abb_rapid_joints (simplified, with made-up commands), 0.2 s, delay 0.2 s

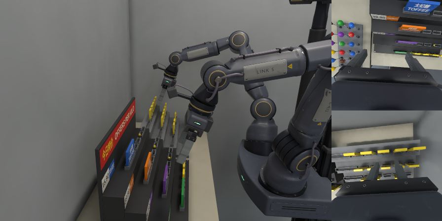R joints 12 21 1 83 -18 54 -7, 551 -367 215, 34 0 -94, 0 -100 0, 42. L joints 19 -3 12 102 -18 59 -5, 424 332 274, 34 0 -94, 0 -100 0, 107. Torso joints 473. Base. Camera 421 1008 620, 7 -94 -33, -100 -8 2
T_ROB_R: MoveAbsJ [12.4,20.5,0.7,82.6,-18.1,53.8,-7.3], v10, fine, tool0;
T_ROB_R: g_MoveTo 41.9;
T_ROB_L: MoveAbsJ [19.4,-3.4,12.0,102.1,-17.9,59.3,-4.9], v10, fine, tool0;
T_ROB_L: g_MoveTo 107.0;
Set_torso [473.0];
Set_base [0.0,0.0,0.0];

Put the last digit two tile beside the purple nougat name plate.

T_ROB_R: MoveAbsJ [17.1,26.8,0.7,71.7,-15.2,56.8,-14.2], v300, fine, tool0;
Set_base [-0.1,-0.2,0.0];
